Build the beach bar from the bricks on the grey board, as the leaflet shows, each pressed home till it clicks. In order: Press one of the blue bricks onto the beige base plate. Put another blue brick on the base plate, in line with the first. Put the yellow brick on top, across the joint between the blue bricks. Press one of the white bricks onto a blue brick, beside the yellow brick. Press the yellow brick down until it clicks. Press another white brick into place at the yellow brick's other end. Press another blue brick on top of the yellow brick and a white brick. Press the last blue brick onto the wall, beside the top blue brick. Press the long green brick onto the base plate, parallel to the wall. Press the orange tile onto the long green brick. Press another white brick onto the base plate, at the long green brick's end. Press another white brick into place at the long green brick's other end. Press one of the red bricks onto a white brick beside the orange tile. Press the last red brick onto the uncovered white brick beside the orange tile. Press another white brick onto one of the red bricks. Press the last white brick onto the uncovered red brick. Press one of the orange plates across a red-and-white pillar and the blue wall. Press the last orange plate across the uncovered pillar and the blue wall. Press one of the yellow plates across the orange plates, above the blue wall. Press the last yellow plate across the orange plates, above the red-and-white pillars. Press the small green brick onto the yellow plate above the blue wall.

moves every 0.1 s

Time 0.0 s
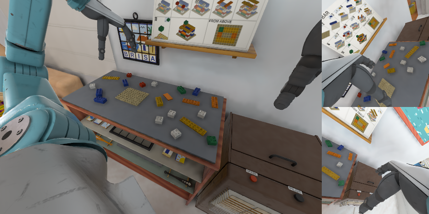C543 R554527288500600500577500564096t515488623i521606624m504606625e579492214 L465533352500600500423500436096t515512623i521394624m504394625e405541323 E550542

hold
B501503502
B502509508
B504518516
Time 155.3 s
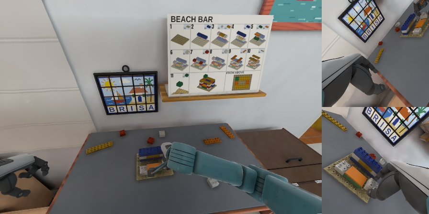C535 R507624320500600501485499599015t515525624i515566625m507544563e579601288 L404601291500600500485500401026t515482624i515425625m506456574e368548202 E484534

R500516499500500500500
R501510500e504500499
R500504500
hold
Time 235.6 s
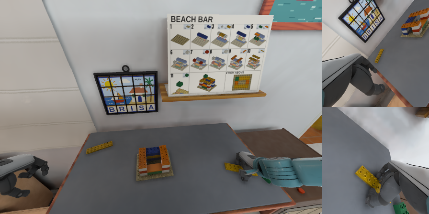C535 R591637319500600500524500597021t517521606i517571607m506544574e631541264 L404601291501600501485501401026t515482624i515425625m507456574e368547202 E484534

Ri500496501
Rt500497500i501496500
Ri501496500
Ri501496500
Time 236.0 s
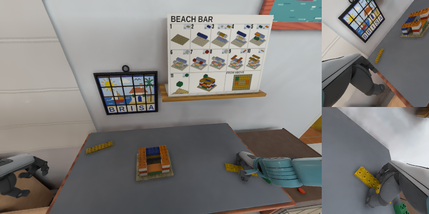C535 R591637319500600500524500597019t516521606i518566607m506544574e631541264 L404601291501600501485501401026t515482624i515425625m507456574e368547202 E484534

Ri500496501
R500502499i500498501
Rt500501500
Rt500504499i500499499m500500497
hold
R500501499t500504499i500497499m500500497
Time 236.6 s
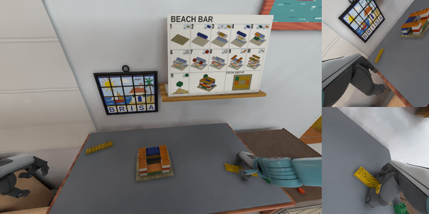C535 R591637319500600500524500597017t516522606i518565607m507544572e631541264 L404601291501600501485501401026t515482624i515425625m507456574e368547202 E484534

R501498499t500503500m500500497
R501496500t500502500m500500497
R500494500m500500497
R499493500m500500497
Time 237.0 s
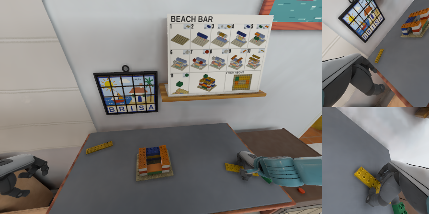C535 R591636319500600500524500597017t517523607i517565608m507544568e631539264 L404601291501600500485501401026t515482624i515425625m507456574e368547201 E484534

R500493500
R498493502501498500500m500500497
R494491505501495500500
R487489511502488500500
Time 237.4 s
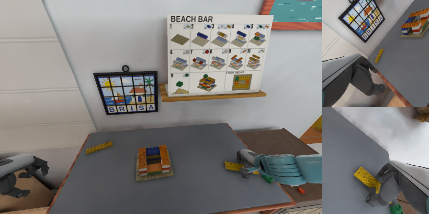C535 R590633319500600501521499598017t517523607i517565608m507544565e630537263 L404601291501600501485501401026t515482624i515425625m507456574e368547202 E484534

R479489517504480500500
R472490521505474500500
R468491523505470499500
R466491523506468498500
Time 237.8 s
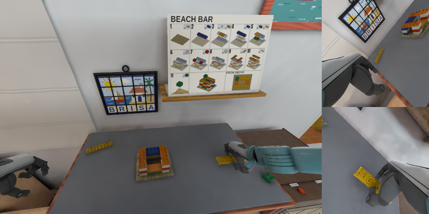C535 R579628328500600507486493599017t517523607i517565608m507544565e630539265 L404601291501600501485501401026t515482624i515425625m507456574e368547202 E484534

R466490521506467498500
R467491519506467497500
R468491518506468497500
R468492517507469496500
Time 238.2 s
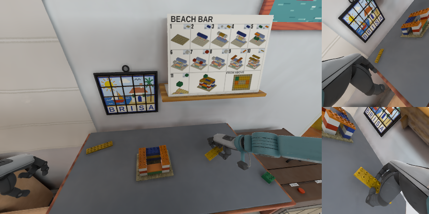C535 R567625335499599514448488584017t517523607i517565608m507544565e630549267 L404601291501600500485501401026t515482624i515425625m507456574e368547202 E484534

R468491515507468495500e492533511
R468491513507467494500
R467491511507467493500
R467493509507467493500
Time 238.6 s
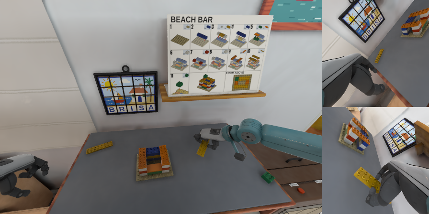C535 R553621342498597522415486551017t517523607i517565608m507544565e625563273 L404601291501600501485501401026t515482624i515425625m507456574e368547202 E484534

R467492507507468492500
R467492506507468492500
R468493504507468491500
R468494503507469490500
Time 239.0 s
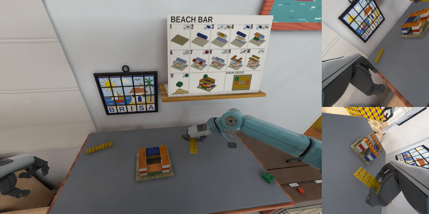C535 R538618345496595531400496501017t517523607i517565608m507544565e615573284 L404601291501600500485501401026t515482624i515425625m507456574e368547202 E484534

R469494501508469489500
R469494499508469489500
R469494498507470488500
R469493497507471487500
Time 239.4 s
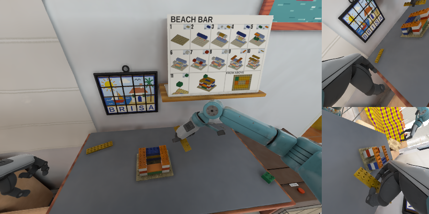C535 R526615346495592539408511463017t517523607i517565608m507544565e601576296 L404601291501600500485501401026t515482624i515425625m507456574e368547202 E484534

R469493495507471487500
R469494492506470487500
R469494491504470486500
R469494490503471485500
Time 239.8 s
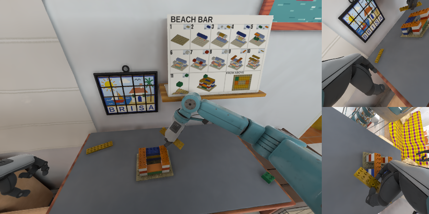C535 R511612343494589545440533427017t517523607i517565608m507544565e585574306 L404601291501600500485501401026t515482624i515425625m507456574e368547202 E484534

R470494488502471485500
R470496486500471486500
R471498486496472486500
R473502487492474487500e450484509
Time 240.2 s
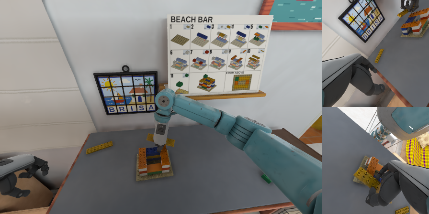C535 R499611338495591542483541410017t517523607i517565608m507544565e564570312 L404601291501600500485501401026t515482624i515425625m507456574e368547202 E484534

R477505489486477489500e452480506
R483507492481482492500e455480502
R489509497478489495500e456484498
R495509500479495497500t498501499i501495498m500501500e460488496
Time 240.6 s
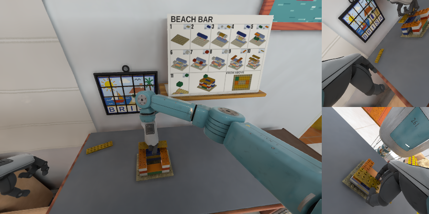C535 R492614333498599517513517402017t517523607i517565608m507544565e545562313 L404601291501600501485501401026t515482624i515425625m507456574e368547202 E484534

R498507502484498498500e468492494
R500504502490500499500e477495494
Re489498497
hold
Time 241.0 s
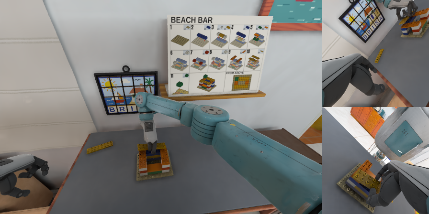C535 R491616333500600500515500401017t515523607i518565608m507545565e535560312 L404601291501600501485501401026t515482624i515425625m507456574e368547202 E484534

hold
hold
R502502502501502499500
R502502502502504499500
R502502501503507498500
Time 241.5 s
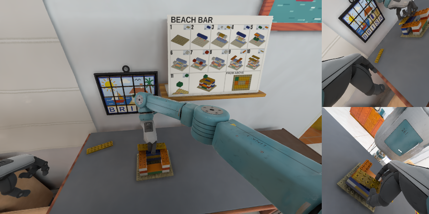C535 R491616333500600502513501401017t515523607i518565608m507545565e536560312 L404601291501600501485501401026t515482624i515425625m507456574e368547202 E484534

R503502500503509497500
R504502500503508497500 L501499501500500501500
R503502500503506498500
hold
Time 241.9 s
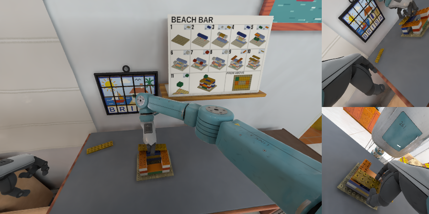C535 R492616332505600505503505400017t515523607i518565608m507545565e540560312 L404601291500600501485501401026t515482624i515425625m507456574e368547202 E484534

hold
L501500500
Rt501502499
hold
R502501501
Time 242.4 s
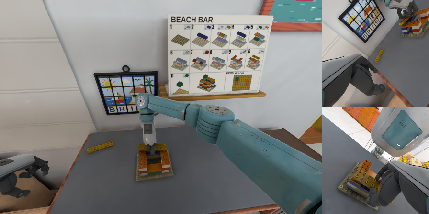C535 R492617332505600506503506400017t516523607i518565608m507545565e540560312 L404601291500600501485501401026t515482624i515425625m507456574e368547202 E484534

R502504501
R502505500
R502505500
R501505501
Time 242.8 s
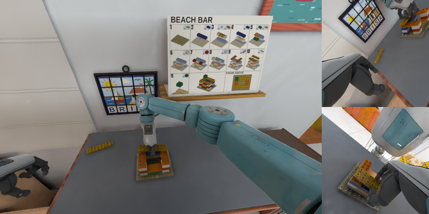C535 R492618332505600506502506400017t516523607i518565608m507545565e540561313 L404601291500600501485501401026t515482624i515425625m507456574e368547202 E484534

R501505501
R501504501
hold
hold
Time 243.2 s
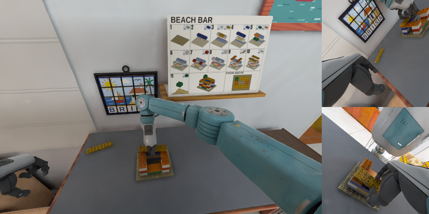C535 R492618332505600506502506400017t516523607i518565608m507545565e540561313 L404601291500600501485501401026t515482624i515425625m507456574e368547202 E484534

R501501501
R501499501500499500500
R500498501500494500500
R500498502500490500500
